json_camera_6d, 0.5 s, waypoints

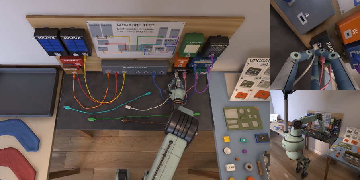R 252 -65 1148, 7 -85 53, 88 -20 -43, 1, tips 0 -9 146, 7 3 145, -8 5 147. Base. Camera 1877, 1 -35 -94
{"arm": {"position": [0.252, -0.065, 1.148], "rotation": [-0.469, -0.494, -0.732, 0.880, -0.195, -0.432], "gripper": 0.001, "thumb": [0.000, -0.009, 0.146], "index": [0.007, 0.003, 0.145], "middle": [-0.008, 0.005, 0.147]}, "base": [0.000, 0.000, 0.000]}

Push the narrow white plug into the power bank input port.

{"arm": {"position": [0.252, -0.067, 1.150], "rotation": [-0.470, -0.492, -0.733, 0.880, -0.196, -0.433], "gripper": 0.029, "thumb": [0.000, -0.023, 0.147], "index": [0.018, 0.011, 0.147], "middle": [-0.021, 0.013, 0.147]}, "base": [0.000, 0.000, 0.000]}
